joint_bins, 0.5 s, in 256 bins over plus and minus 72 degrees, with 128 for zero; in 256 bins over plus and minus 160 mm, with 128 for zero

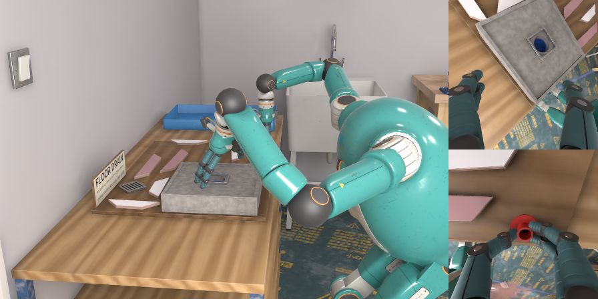R joints 111 122 -78 129 -73 85 -56, 354 -410 35, -1 -1 -100, -2 -100 1, 16, tips 0 -16 145, 12 17 146, -12 17 146. L joints 92 65 -19 100 -78 102 -78, 527 169 157, 11 -50 -86, -73 -62 27, 126, tips 0 75 145, 12 -74 147, -12 -74 147. Torso joints 346. Base. Camera 526 1459 628, -1 -95 -31, -100 1 -2

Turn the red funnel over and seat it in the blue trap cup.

128 128 128 128 128 128 128 3 128 128 128 128 128 128 128 128 128 163 110 93 123 124 121 117 255 128 128 128 128 128 128 128 128 128 128 128 128 128
